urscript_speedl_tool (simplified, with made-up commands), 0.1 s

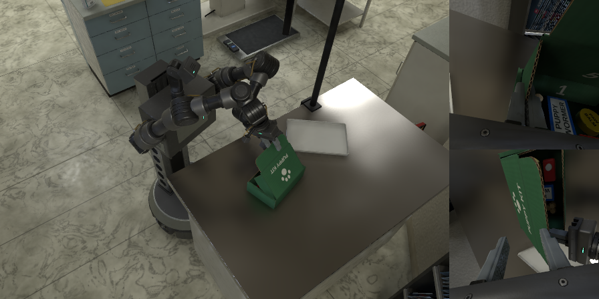R 189 1167 899, 43 90 -9, -70 39 60, 45. L 273 1323 976, 73 29 -62, -65 -1 -76, 2. Base. Camera 1423, -1 80 60, 100 1 0

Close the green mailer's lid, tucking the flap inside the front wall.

right: speedl(in_tool([-0.037, 0.067, 0.078, 0.00, 0.00, 0.00]), a=5)
right: rq_move(150)
left: speedl(in_tool([0.000, 0.000, 0.000, 0.00, 0.00, 0.00]), a=5)
left: rq_move(255)
set_base([0.000, 0.000, 0.00])
